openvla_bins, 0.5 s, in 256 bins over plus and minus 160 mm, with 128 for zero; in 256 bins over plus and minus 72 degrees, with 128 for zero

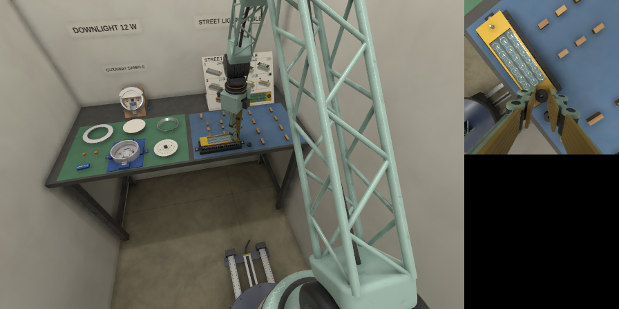R 17 -106 1009, 0 67 74, 52 -63 57, 24. Camera 755, 0 -67 -74

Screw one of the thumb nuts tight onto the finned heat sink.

128 128 127 129 163 166 50
